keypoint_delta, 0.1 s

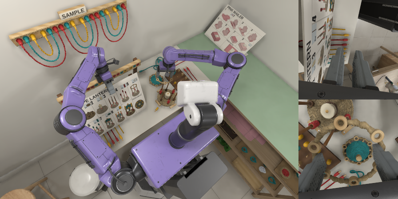R 184 892 630, 0 100 0, -100 0 -7, 82. L -138 783 435, 28 87 -41, 50 -50 -71, 19. Base. Camera 1096, 8 89 44, 100 -9 0

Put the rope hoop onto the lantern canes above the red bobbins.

R500500500505500501495500500 L500500500 B491500500
